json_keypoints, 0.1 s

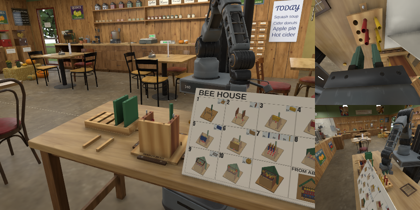R 386 299 163, 0 0 -100, 97 24 0, 23. Base. Camera 1210 562 468, -74 -59 -33, -62 78 -3
{"arm": {"points": [386.7, 299.9, 283.1, 365.4, 294.2, 163.2, 407.3, 304.5, 163.1]}, "base": [0.0, 0.0, 0.000]}

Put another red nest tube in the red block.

{"arm": {"points": [384.1, 303.7, 278.0, 362.8, 298.6, 158.1, 404.7, 308.9, 158.0]}}
